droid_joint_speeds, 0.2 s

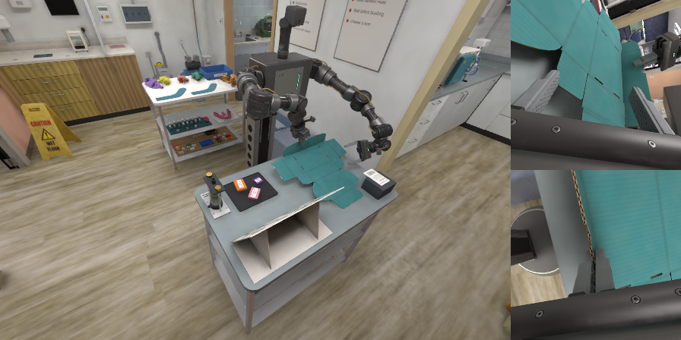R joints 97 28 -104 129 -59 -8 98, 414 -85 965, 6 35 -94, 100 0 7, 3. L joints 75 18 -109 35 -43 86 78, 596 131 920, -34 -91 -25, -58 -1 81, 94. Torso joints 760. Base. Camera 1120 -905 1659, -61 43 -66, 54 84 4

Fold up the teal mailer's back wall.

[0.29, 0.04, 0.11, 0.07, -0.04, 0.31, 0.15, 1.00, -0.28, -0.30, -0.29, -0.69, 0.59, 0.40, 0.30, 0.14, 0.002, 0.000, 0.000, 0.00]
